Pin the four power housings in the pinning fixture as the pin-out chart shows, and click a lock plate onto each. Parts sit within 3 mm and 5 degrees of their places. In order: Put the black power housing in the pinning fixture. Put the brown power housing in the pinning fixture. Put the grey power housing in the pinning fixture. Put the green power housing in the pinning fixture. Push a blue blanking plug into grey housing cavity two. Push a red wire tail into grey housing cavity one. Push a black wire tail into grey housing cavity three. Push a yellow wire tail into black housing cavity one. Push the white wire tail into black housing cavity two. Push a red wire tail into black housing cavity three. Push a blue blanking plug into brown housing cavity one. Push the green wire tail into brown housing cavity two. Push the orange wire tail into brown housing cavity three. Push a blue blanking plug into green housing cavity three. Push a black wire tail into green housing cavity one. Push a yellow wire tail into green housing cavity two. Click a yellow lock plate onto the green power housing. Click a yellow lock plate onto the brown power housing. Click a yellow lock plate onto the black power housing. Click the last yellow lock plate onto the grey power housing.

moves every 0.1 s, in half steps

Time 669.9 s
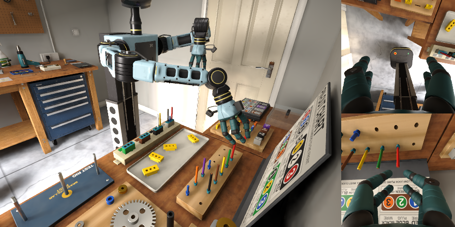C527 R562585376541582461569500573021t519481631i519518631m481519631r481482631e463533408 L538554493500600500451500413111t519566631i519434631m481434631r481566631e552516566

hold
R500516502
R498532502
R498546502
R498548502
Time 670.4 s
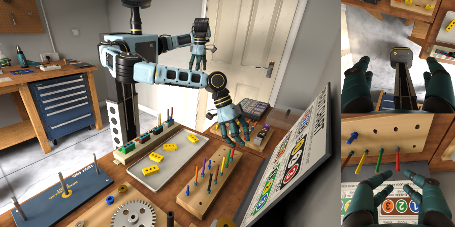C527 R562589376541582461569500573021t519481631i519518631m481519631r481482631e463535408 L538554493500600500451500413111t519566631i519434631m481434631r481566631e552516566

R497536503e507510506
hold
hold
hold
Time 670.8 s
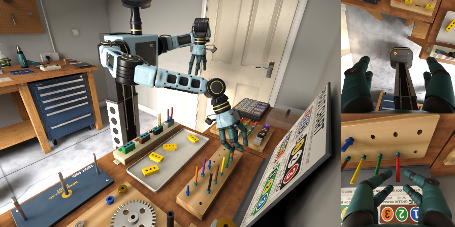C527 R562594376541582461569500573021t519481631i519518631m481519631r481482631e464536408 L538554493500600500451500413111t519566631i519434631m481434631r481566631e552516566

R498498502
hold
Rt500509500i500492500m500492500r500507500
Rt500511500i500490500m500475489r500525489
Rm500475489
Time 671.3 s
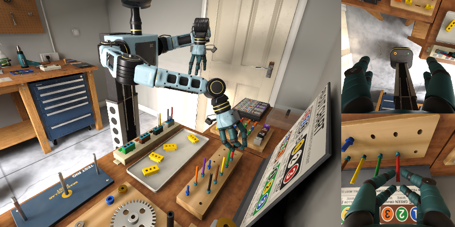C527 R562594376541582461569500573006t519489632i519512632m481506628r481494628e464536408 L538554493500600500451500413111t519566631i519434631m481434631r481566631e552516566

Rm500480489r500521489
Rt500503499i500495499m500484489r500516489
Rt500504498i500493498
Rt500505498i500491497m500484489r500516489
Rt500506497i500489496m500483488r500517488
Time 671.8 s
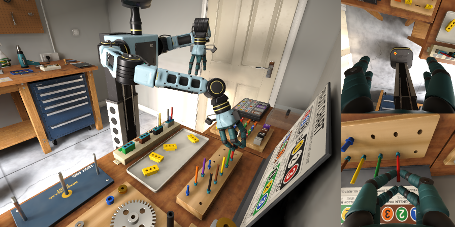C527 R562594376541582461569500573003t519491631i519510632m481505627r481495626e464536408 L538554493500600500451500413111t519566631i519434631m481434631r481566631e552516566

Ri500488495
Rt500507496i500487494m500483488r500517488
hold
hold
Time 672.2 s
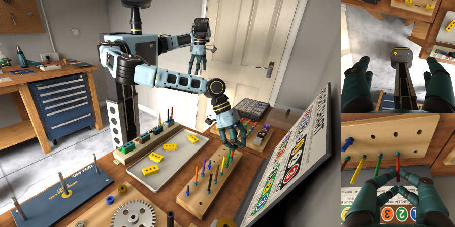C527 R562594376541582461569500573002t519491631i519509631m481506626r481495625e464536408 L538554493500600500451500413111t519566631i519434631m481434631r481566631e552516566

hold
R500488502
R498476502
R499460504
R497450503
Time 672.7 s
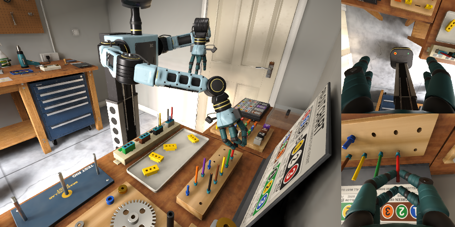C527 R562592376541582460569500573002t519491631i519509631m481506626r481495625e463535408 L538554493500600500451500413111t519566631i519434631m481434631r481566631e552516566

R499440504
R497434503500498498500
R486440509500490500500
R469448518500480500500
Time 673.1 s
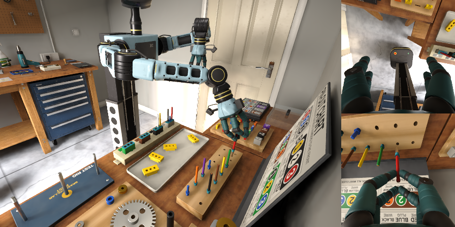C527 R562582377542582461568500573002t519491631i519509631m481506626r481495625e462531407 L538554493500600500451500413111t519566631i519434631m481434631r481566631e552516566

R444464532500460500500
R418474545500442500500
R395484558500426500500
R380490568500416500500
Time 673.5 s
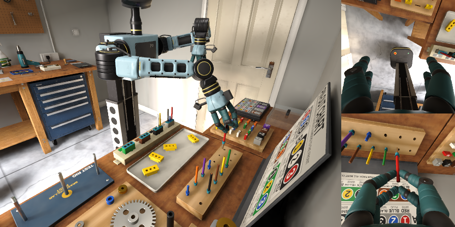C527 R552578383551582473547500588002t519491631i519509631m481506626r481495625e447530401 L538554493500600500451500413111t519566631i519434631m481434631r481566631e552516566

R373492574500410500500
R370494578500406500500
R370494578502404500500
R368494577502404500500
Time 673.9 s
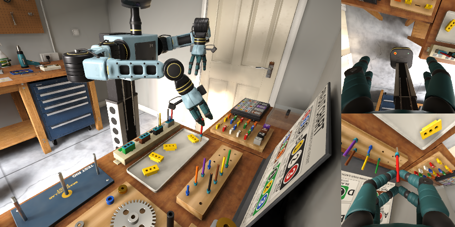C527 R532577394558582499501501600002t519491631i519509631m481506626r481495625e424531398 L538554493500600500451500413111t519566631i519434631m481434631r481566631e552516566

R368492577502404500500
R366492579502404500500
R366492579502404500500
R365494581502406500500
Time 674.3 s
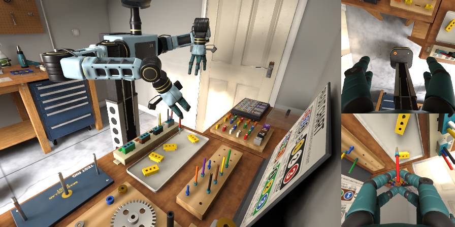C527 R511576406551582527452501588002t519491631i519509631m481506626r481495625e407531401 L538554493500600500451500413111t519566631i519434631m481434631r481566631e552516566

R371498584502422500500
R380502588502442500500
R404514579502466502500
R430522564502482502500e449502528 Le500500498
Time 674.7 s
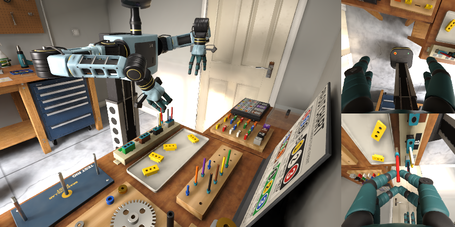C527 R492576419539582543425501566002t519491631i519509631m481506626r481495625e395530406 L538554493500600500451500413111t519566631i519434631m481434631r481566631e552516566

R458520542
hold
hold
R497502505
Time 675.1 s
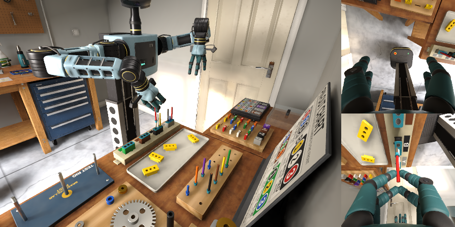C527 R487579424537582544423500564002t519491631i519509631m481506626r481495625e391531409 L538554493500600500451500413111t519566631i519434631m481434631r481566631e552516566

hold
hold
hold
R500498502
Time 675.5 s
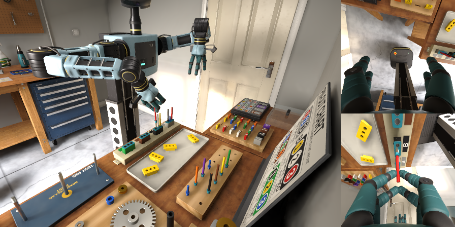C527 R487579424536582545423500563002t519491631i519509631m481506626r481495625e391531409 L538554493500600500451500413111t519566631i519434631m481434631r481566631e552516566

hold
R500500500
R500500502
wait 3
R500504502
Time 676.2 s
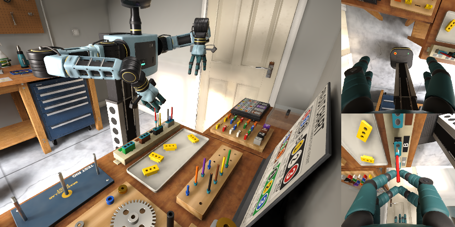C527 R487579424536582545423500563002t519491631i519509631m481506626r481495625e391531409 L538554493500600500451500413111t519566631i519434631m481434631r481566631e552516566

R500508502502500502500
R500512502503500505500
R499514504
R499514504
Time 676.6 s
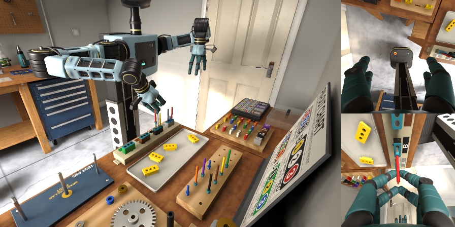C527 R487581424535582546423497563002t519491631i519509631m481506626r481495625e392531408 L538554493500600500451500413111t519566631i519434631m481434631r481566631e552516566

R499514504
R499514504
R497514503
R497514503
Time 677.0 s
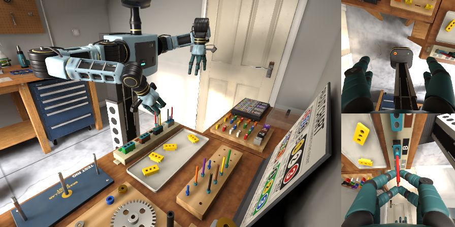C527 R487583424534582546423497563002t519491631i519509631m481506626r481495625e392531408 L538554493500600500451500413111t519566631i519434631m481434631r481566631e552516566

R498514502
R500514502
R500514502
R500514502
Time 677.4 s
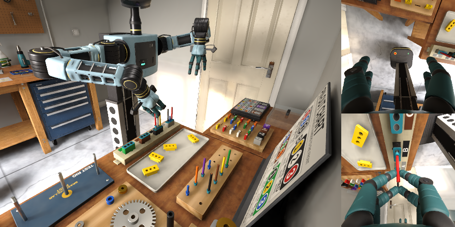C527 R487586424534582546423497563002t519491631i519509631m481506626r481495625e392531408 L538554493500600500451500413111t519566631i519434631m481434631r481566631e552516566

R499514504
R499514504
R499510504
R500506502
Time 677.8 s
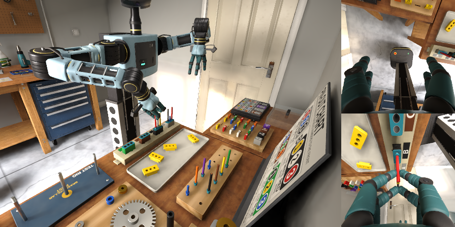C527 R487588424535582546423497563002t519491631i519509631m481506626r481495625e393531407 L538554493500600500451500413111t519566631i519434631m481434631r481566631e552516566

hold
hold
hold
Rt500492500i500510500m500482487r500517487
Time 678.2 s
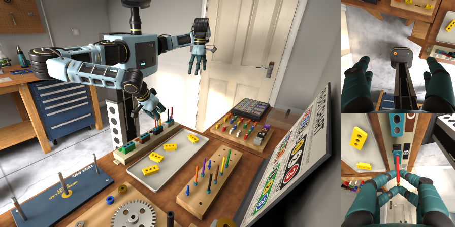C527 R487588424534582546423497563002t519491631i519509631m481506626r481495625e393531407 L538554493500600500451500413111t519566631i519434631m481434631r481566631e552516566

Rt500487499i500513499
Rt500483499i500512498
Rt500494500i500508500m500482487r500518487
Rt500502501i500500501m500482487r500518487
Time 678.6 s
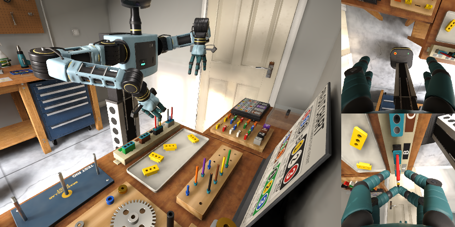C527 R487588424534582546423497563028t519477630i519521630m481505625r481495624e393531407 L538554493500600500451500413111t519566631i519434631m481434631r481566631e552516566

Rt500507501i500497501
Rm500482487r500518487
Ri500497500
Rr500518487
Rm500481486
hold
